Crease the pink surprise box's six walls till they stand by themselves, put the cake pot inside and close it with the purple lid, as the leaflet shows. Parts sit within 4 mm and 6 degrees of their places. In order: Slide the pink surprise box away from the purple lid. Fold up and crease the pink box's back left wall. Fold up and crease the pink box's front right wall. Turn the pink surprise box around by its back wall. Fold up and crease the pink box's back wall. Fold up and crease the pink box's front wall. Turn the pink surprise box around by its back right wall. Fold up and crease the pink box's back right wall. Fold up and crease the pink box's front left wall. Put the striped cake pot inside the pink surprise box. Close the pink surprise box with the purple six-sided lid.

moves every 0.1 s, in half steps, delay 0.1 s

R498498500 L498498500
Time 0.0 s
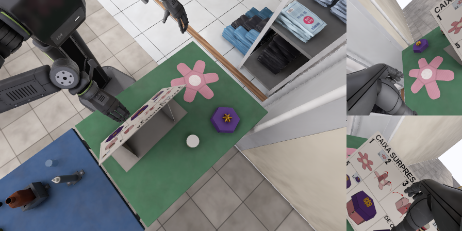C573 R452648301500600500587500450081t513490603i518589604m503590605r489590602l476588586e361603284 L505650398500600500413500550081t513510603i518411604m503410605r489410602l476412586e469606485

B500502499
B500506496
B500513491
B501520486
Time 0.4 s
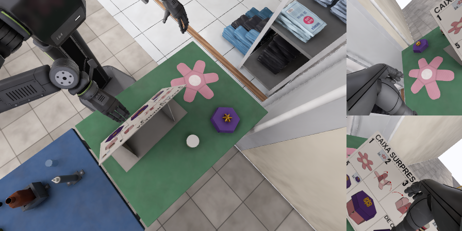C573 R452648301500600500586500449081t513490603i518589604m503590605r489590602l476588586e361603284 L505650398500600500414500551081t513510603i518411604m503410605r489410602l476412586e470606485

B501527482
B501533478
B501539474
B502545470
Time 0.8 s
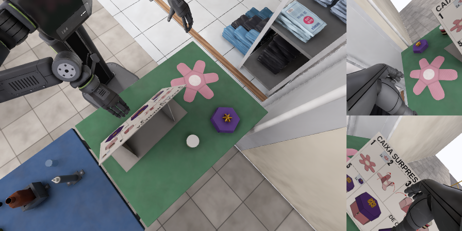C573 R452648305500600500584500445081t513490603i518589604m503590605r489590602l476588586e361603293 L510650400500600500416500554081t513510603i518411604m503410605r489410602l476412586e479606489

B503550467
L501500504 B503555463
B503559460
B503563457
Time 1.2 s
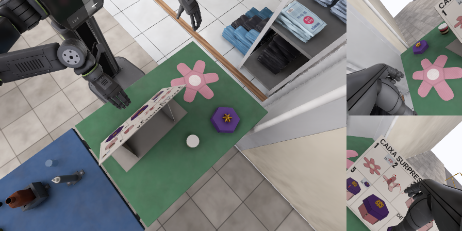C573 R453648315500600500577500437081t513490603i518589604m503590605r489590602l476588586e361603311 L520650403500600500422500563081t513510603i518411604m503410605r489410602l476412586e497606494

R499498504 B504566456
B504569454
B505571452
B505573451
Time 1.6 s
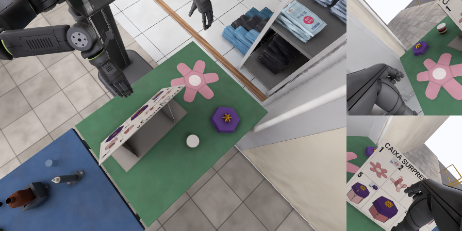C573 R456648327500600500569500427081t513490603i518589604m503590605r489590602l476588586e363603334 L534650406500600500431500573081t513510603i518411604m503410605r489410602l476412586e522606499

B505574450
B504574450
B504574450
B504573451
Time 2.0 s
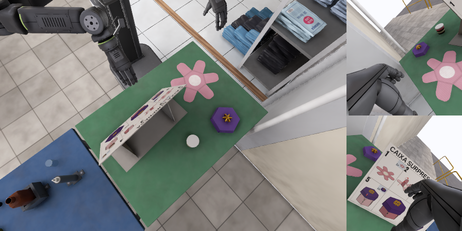C573 R461648340500600500558500418081t513490603i518589604m503590605r489590602l476588586e370603359 L549650406500600500442500582081t513510603i518411604m503410605r489410602l476412586e550606500

B504571452
B504569454
B504566456
B504563458
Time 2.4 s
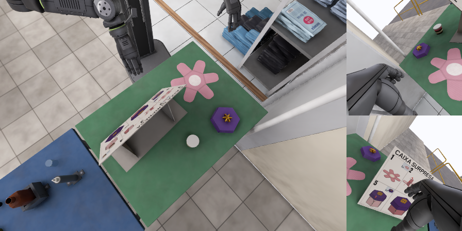C573 R467648351500600500546500411081t513490603i518589604m503590605r489590602l476588586e379603383 L563650405500600500454500589081t513510603i518411604m503410605r489410602l476412586e577606498

B504559460
B503555463
B502550466
B502544470
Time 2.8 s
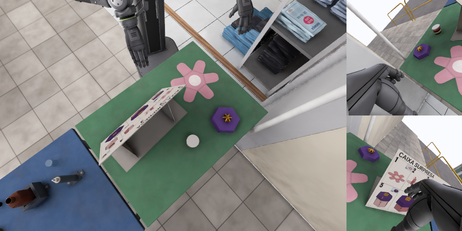C573 R472648359500600500537500407081t513490603i518589604m503590605r489590602l476588586e390603402 L574650403500600500463500593081t513510603i518411604m503410605r489410602l476412586e600606493

B502538474
B501532478
B500526483
B500520487
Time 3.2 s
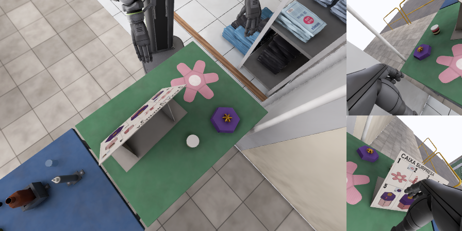C573 R477648365500600500529500404081t513490603i518589604m503590605r489590602l476588586e398603413 L582650400500600500471500596081t513510603i518411604m503410605r489410602l476412586e614606488

B501513491
B501506496
hold
hold
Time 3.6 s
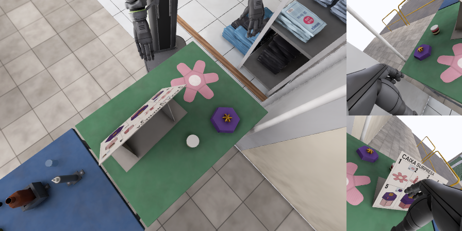C573 R479648366500600500527500404081t513490603i518589604m503590605r489590602l476588586e401603417 L584650399500600500473500596081t513510603i518411604m503410605r489410602l476412586e619606486

hold
hold
hold
hold
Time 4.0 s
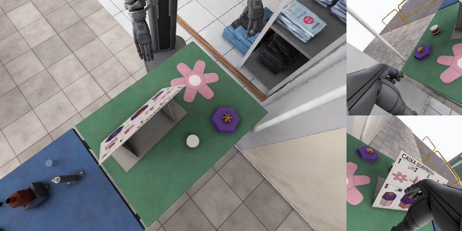C573 R478648366500600500527500404081t513490603i518589604m503590605r489590602l476588586e401603417 L584650399500600500473500596081t513510603i518411604m503410605r489410602l476412586e619606486

hold
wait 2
Li499500500m500511500r500504501
Li497500500m500533492r500524499l501513505
Li496500500m501548473r501551481l504539502
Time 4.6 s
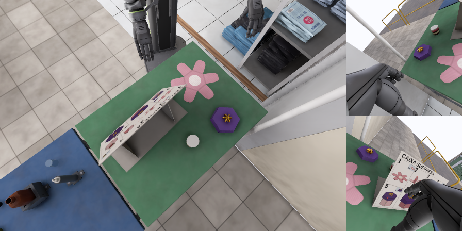C573 R479648366500600500527500404081t513490603i518589604m503590605r489590602l476588586e401603417 L584650399500600500473500596081t513510603i518411604m503411605r489410602l476412586e619606486

Li496500500m502540461r502550460l506553481
Lm502520466r503529456l504540462
Ll503517464
Lr500500489l501502482
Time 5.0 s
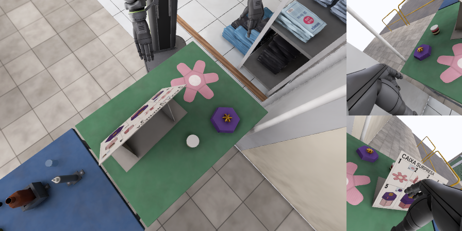C573 R479648366500600500527500404081t513490603i518589604m503590605r489590602l476588586e401603417 L584650399500600500473500596061t513510603i513412604m505463569r492466567l482466571e619606486

Lr500500497l500499494
Ll500499497
Ri499500500m500489500r500496501
Ri497500500m500467492r500476499l501487505
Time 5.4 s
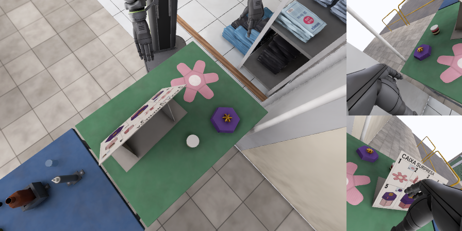C573 R479648366500600500527500404081t513490603i518589604m503589605r489590602l476588586e401603417 L584650399500600500473500596060t513511603i513412604m505463563r492466556l482467551e619606486

Ri496500500m501452473r501449481l504461502
Ri496500500m502460461r502450459l506447481
Rm502480466r503471456l505460461
Rr502493471l503483465
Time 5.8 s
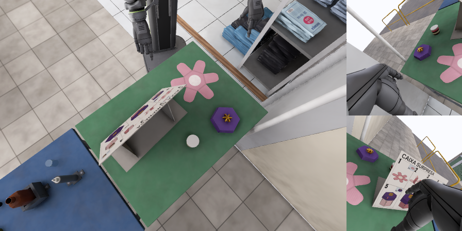C573 R479648366500600500527500404063t513490603i514589604m504542581r490541585l479549587e401603417 L584650399500600500473500596060t513511603i513412604m505463563r492466556l482467550e619606486

hold
hold
R500500503r500500499l501500498
R508504506504500495500
R521512515514502486500
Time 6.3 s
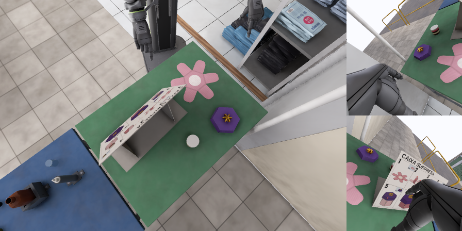C573 R479648366500600500527500404060t513489603i513588604m505537563r492534556l482532552e401603417 L584650399500600500473500596060t513511603i513412604m505463563r492466556l482467550e619606486

R539524528527506473500l500500499
R562534541541512461500
R582538555556518448500
R601534566571526437500
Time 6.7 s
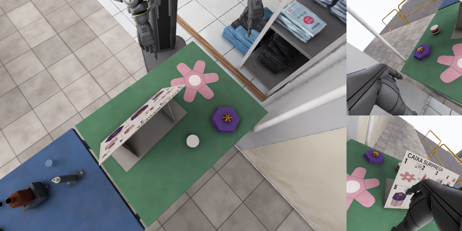C573 R485651370513598513525510404060t513489603i513588604m506537563r492534555l482532551e403605416 L584650399500600500473500596060t513511603i513412604m505463563r492466556l482467550e619606486

R616524573590536427500l500501499
R626508574606548419500
R631490565625560416500e532568472
R626472543643570416500e532580474
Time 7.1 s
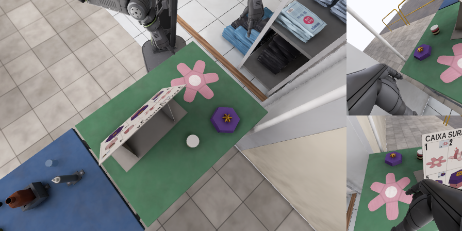C573 R505655383554569549518547414060t513489603i513588604m506537563r492534555l482533550e407613411 L584650399500600500473500596060t513511603i513412604m505463563r492466556l482467550e619606486

R613458511660580417500e534586479
R591456472675586422500e530596486
R565466432685590428500e526598493
R535488399689592433500e522602502
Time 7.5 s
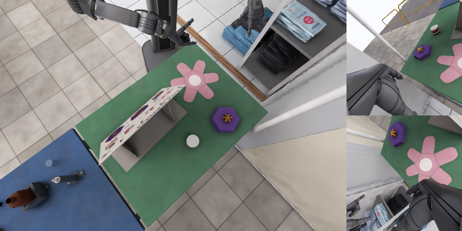C573 R527647387591486539526592472060t513489603i513588604m506537563r492534555l482533550e412627407 L584650399500600500473500596060t513511603i513412604m505463563r492466556l482467550e619606486

R506520380691592440500e516594508
R482556378687590448500
R465590392682586457500
R453622419677582466500e506564518
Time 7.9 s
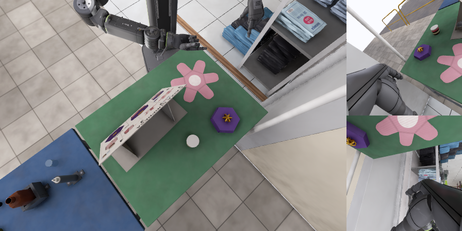C573 R531647365576458449564563544060t513489603i513587604m506537563r492534555l482533550e415642408 L584650399500600500473500596060t513511603i513412604m505463563r492466556l482467550e619606486

R448642456671576476500e503556518
R445654494666570485500e503548518
R447650532660564493500e500538516
R449632561653558500500e501526511
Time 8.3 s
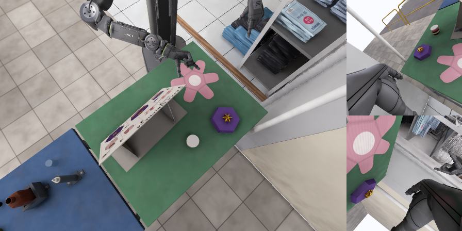C573 R521672353538528412592500539060t513489603i513587604m506537563r492534555l482533550e416652411 L584650399500600500473500596060t513511603i513412604m505463563r492466556l482467550e619606486

R449604580641554509500e501514506
R452572585622548516500
R456544581601540519500
R461522572580532520500
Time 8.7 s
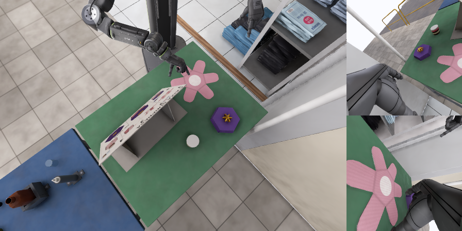C573 R512694365512589457599485497060t513489603i513587604m506537563r492534555l482533550e415656413 L584650399500600500473500596060t513511603i513412604m505463563r492466556l482467550e619606486

R465508557560524519500
R474500541541518516500
R484496526525510511500
R491496514513506506500
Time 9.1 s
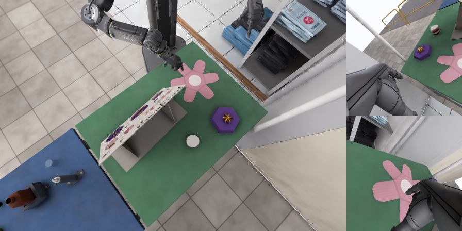C573 R505698377497600496597502477060t513489603i513587604m506537563r492534555l482533550e415654412 L584650399500600500473500596060t513511603i513412604m505463563r492466556l482467550e619606486

hold
hold
hold
hold
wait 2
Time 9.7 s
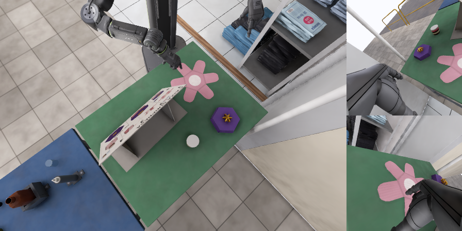C573 R504697379495600502597506475060t513489603i513587604m506537563r492534555l482533550e415654412 L584650399500600500473500596060t513511603i513412604m505463563r492466556l482467550e619606486

R499498502
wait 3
L497502495500502497500
L494510479498504496500e493510471
L486520460496506492500e490522453
L476534441496510489500e485538433
L468548426496512489500e480552421
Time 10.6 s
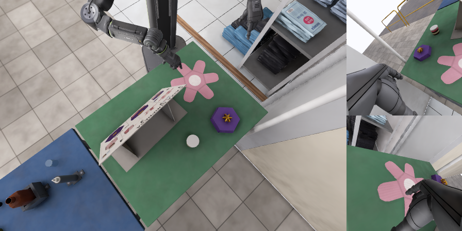C573 R504697379495600502597506475060t513489603i513587604m506537563r492534555l482533550e415654412 L584651397501600500474501597060t513511603i513412604m505463563r492466556l482467550e619607483

L456566419495514491500e474574413
L446582415495514493500e465598408
Re503502500 L439598420496510499500e457618414
L437612429497506503500e449630426
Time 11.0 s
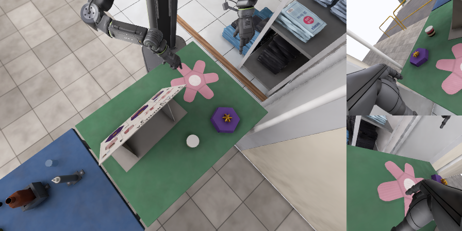C573 R504697379495600502597506475060t513489603i513587604m506537563r492534555l482533550e415653412 L577661382508600497482504598060t513511603i513412604m505463563r492466556l482467550e614618468

L440620444499502507500e446638447
L447622461501498508500e444634464
L457616477502496510500e447624482
L468602492502494510500e453606494
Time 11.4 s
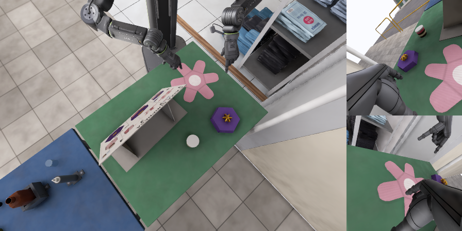C573 R504697379495600502597506475060t513489603i513587604m506537563r492534555l482533550e415654412 L567681371505600498485503599060t513511603i513412604m505463563r492466556l482467550e605640457

L477580499502494507500e462582502
L486550504502494504500e475550502
L493524502
hold
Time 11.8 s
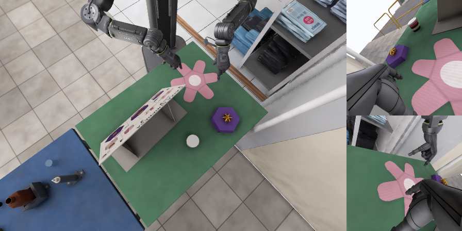C573 R504697379495600502597506475060t513489603i513587604m506537563r492534555l482533550e415654412 L562696370500600500481500598060t513511603i513412604m505463563r492466556l482467550e599656457

hold
hold
L500498503
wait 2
L501496506
hold
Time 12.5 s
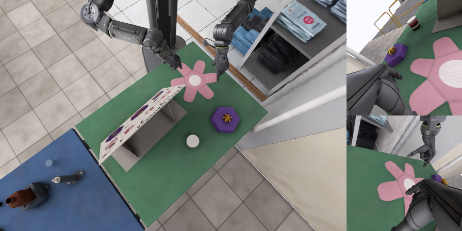C573 R504697379495600502597506475060t513489603i513587604m506537563r492534555l482533550e415654412 L562697370500600500480500598060t513511603i513412604m505463563r492466556l482467550e598656457

hold
hold
Ri500499500 L499502502i500501500
R507498498t500506501i500495501 L499510502t500494501i500506501
R518496491t500509500i500495501 L500520500t500491499i500511494
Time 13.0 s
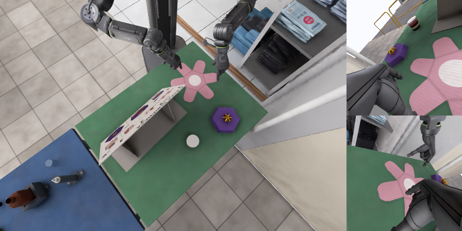C573 R504697379495600502597506475060t513489603i513587604m506537563r492534555l482533550e415654412 L562697370500600500480500598060t513511603i513412604m505463563r492466556l482467550e599656457

R528496485498498499500t500508499i500497499 L502534501t500491498i500503499
R535496480t500505497 L502540501t500494496i500500497
R531496482 L502540501t500495497i500500498
R524496486t500503500i500498499 L500530503t500488501i500513499m500500498r500500499l501500499
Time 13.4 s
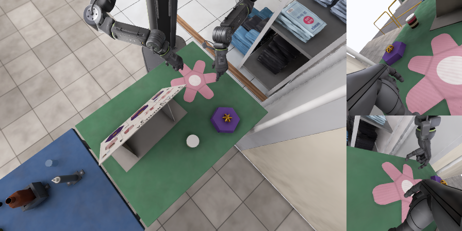C573 R508697377495600501597505476047t513499603i513579606m506537563r492534555l482533550e419654410 L562702370500600500480500598046t513500602i513421604m505463563r492466556l482467550e598659458

R514496493t500512500i500489501m500500498r500500498l500500499 L499516502t500501500i500501498m500500499l501500500
Rt500502500i500498500m500500499r499500500l500499500 Lt500497499i500502500
Rt500507499i500494500m500500498r500500499l500500499 L499500502t501487497i501511500m500500499r500500498l500500499
Rt501510499i501489500m500500497r500500498l500500498 Lt500502497i500498497m500500501r500500501l500500501
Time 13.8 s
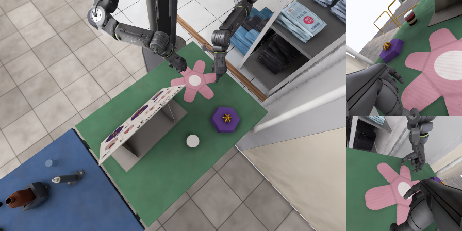C573 R511696375495600501597505476036t513507602i513573605m506537562r492534554l482533549e423654409 L562706370500600500480500598039t513496601i513426602m506463562r492466555l482467550e597660458

Rt501514499i501485500l501500498 Lt500499500i500502499m499500500r500500501l500501500
Rt501508499i501491500m500500497r500500498l501501498 L500502503t501492500i501508498m500500498r500500498l500500498
Rt500505499i500496499m500500497r500500498l501501498 L500516503t500505498i500495498m500500501r500500501l500500501
Rt500503500i500497500r500500498 L500530503t499507498m500500501r500500501l500500501
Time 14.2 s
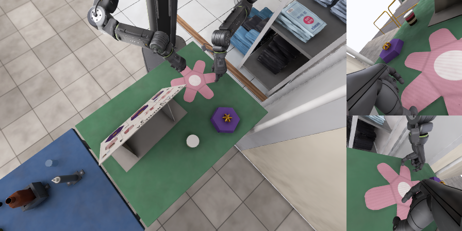C573 R511696375495600501597505476021t514516601i514562605m506537559r492534553l482533548e423654409 L562706370500600500480500598033t513492600i513429601m505463562r492466556l482467550e597660458

Rt500503500i500497500m500500497r500500498l500500498 L500536503i499490499
Rt500488499i499511495m500500505r500500502l500499502 L500532503t499504498i499498496
Rt499493492i499509488 L499522502t500496493i500507492
Rt499489493i499512490 L500522503t501489493i501511493
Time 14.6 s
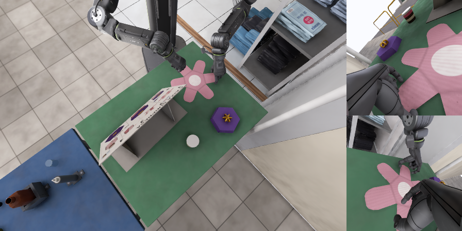C573 R511696375495600501597505476018t514518601i514560604m506537556r492534551l482533546e423654409 L562711370500600500481500598040t512497598i513425598m505463562r492466556l482467550e596662459

Rt498489500i499512501m500500503r500500502l500500501 L502522501t502488494i501511496
Rt499489506i500510507r500500502l500500502 L503516500t502490498i500499500
Ri500506506 Lt500497500i500503500r500500499l500500499
Lt500497500i501505500m500500497r500500497l501500498
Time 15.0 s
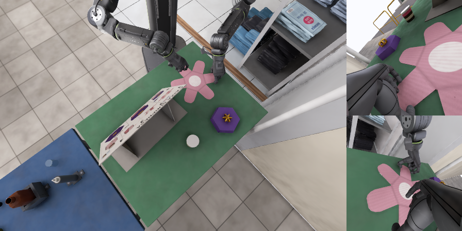C573 R511696375495600501597505476041t512504599i512577600m506536562r492533554l482533549e423654409 L562712371500600500481500598033t513492592i513429592m505463562r492466556l482467550e595663459

Rt500499500 L501514498
Rt501499500 Ll501500498
Lt500495500m500500497r500500498l500500498
hold
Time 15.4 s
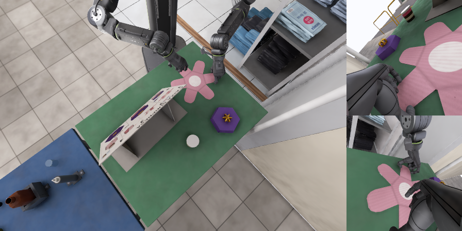C573 R511696375495600501597505476044t513500601i513578602m506536563r492534555l482533550e423654409 L562712370500600500480500598034t512492591i513429592m505463559r492466553l483467548e595663459

hold
R501508498 L494508513500496500500m500500498r500499498l500499498
R501516498 L488504527500490500500
R500532500 L478502545500490500500
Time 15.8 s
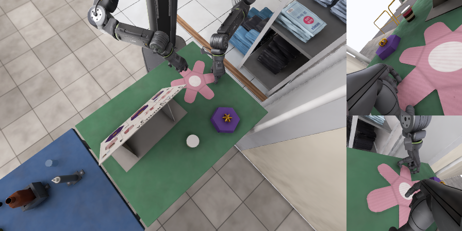C573 R511697375495600501597505476045t513500601i513578602m506536563r492534555l482533550e423654409 L562712371500600500479500598033t512491591i513428592m505463556r492466551l482467546e595663459

R499542502 L474502556503492500500
R499542504500502500500 L475502555503494500500e510506519
R499534504 L481502544502494501500
R500520503 L490504528t500497500i500506500r500499499
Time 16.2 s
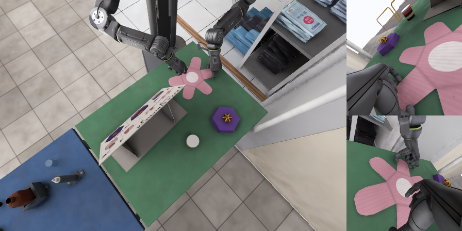C573 R511704375495600501597505475045t513500601i513578602m506536563r492534555l482533550e424657410 L558712379500600500474500597033t512491592i513428592m505463556r492466550l482466545e597665462

hold
L498504506
hold
hold
R502510491499496502500 Lt500499500i500503500
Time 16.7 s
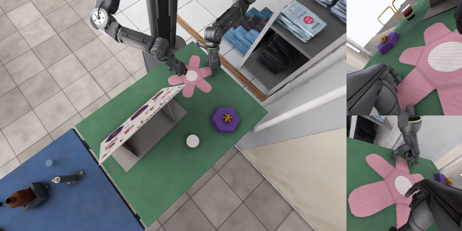C573 R511706375495600501597505475045t513500601i513578602m506536563r492534555l482533550e424658410 L557712381500600500473500596033t512491592i512428592m505463556r492465549l482466545e598665464

R503522484499494502500 Lt501500500i501500500
R503530484500494500500 Lt501501501i500499501
R501530493500496500500 L502502504t500501501i500500501
R501520498 L513502503501496498500i500499502
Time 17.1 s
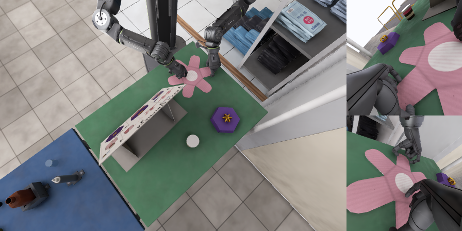C573 R512709372495600501597505478045t513500601i513578602m506536563r492534555l482533550e426659410 L557712381500600500473500596033t513491592i513427592m505463556r492465549l482466545e598665464

L527502505501494498500t500500499i500501499
Ri500502500 L537502505t500499499i500502499
L536504507502496501500
L523506504
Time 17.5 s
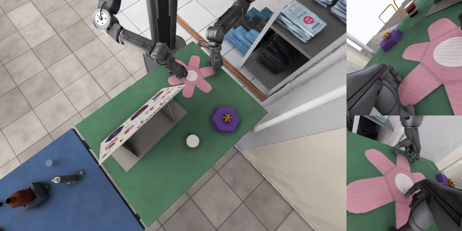C573 R512709372497600500598503479044t513500601i513577601m506536563r492534555l482533550e426660411 L561712382500600500471500596033t513491591i513428592m505463556r492465549l482466545e599665465

Ri500503501 L509508502
Ri500504501 Lt499500500
hold
Lt500496499i500507500m500500507r500502506l500501505
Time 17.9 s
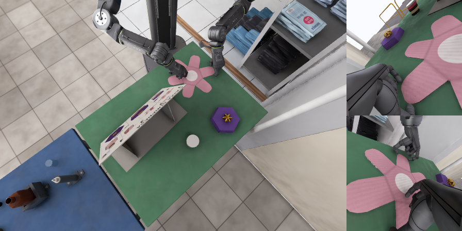C573 R512710372497600500598503479044t513500601i513577601m506536563r492534555l482533550e426660411 L562713382500600500470500595032t513490591i513429591m505463556r492465549l482466545e600665466

Ri500504502 Lt501490499i501513500
Lt501489499i501513500
Lt501494501i501512501
Ri500505501 Lt501499500i500502500
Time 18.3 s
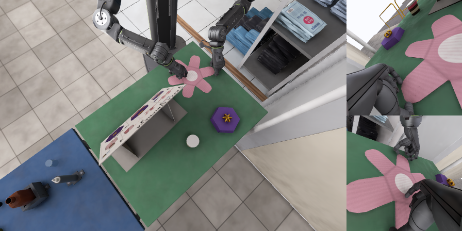C573 R512709372497600500598503479044t513500601i513577602m506536563r492534555l482533550e426660411 L563713382500600500470500595025t512486591i513435592m505463562r492467555l482467550e600665466

Ri500506500 Lt501498499i500503499m500500497r500500498l500500498
L499504502l501500498
L499492502t501496499i500504499r500500497
L497484500498500509500m500500497l501500498
Ri499507500 L500482500492500522500
